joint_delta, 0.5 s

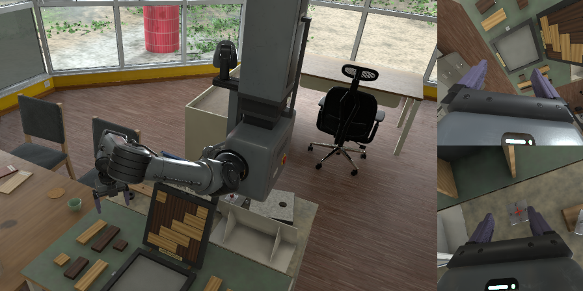R joints 21 46 -57 89 -45 -6 -160, 384 -160 99, 9 59 -81, 99 -15 0, 72. L joints -37 129 32 117 -65 22 -72, 429 346 472, 0 0 -100, -60 -80 0, 94. Torso joints 691. Base. Camera -315 1081 1413, 34 -76 -55, -90 -44 5

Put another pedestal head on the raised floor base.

R573440464402437531436500 L500499500500500500499500
